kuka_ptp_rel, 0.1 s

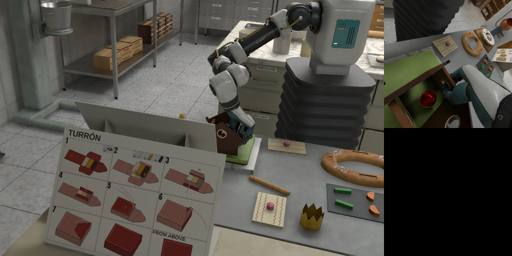R joints 6 56 103 86 -97 -83, 360 -410 73, 7 -15 -99, -13 98 -16, 0, tips 14 39 124, 23 49 123, 5 56 126, -10 43 56, -22 41 51. Torso joints 429. Base. Camera 1551 -581 730, -89 1 -46, -2 100 5

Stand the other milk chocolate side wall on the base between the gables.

SET_thumb({thumb_x 0.0, thumb_y -3.1, thumb_z 0.0})
SET_index({index_x -0.1, index_y 3.1, index_z 0.0})
SET_middle({middle_x 0.0, middle_y 3.0, middle_z 0.0})
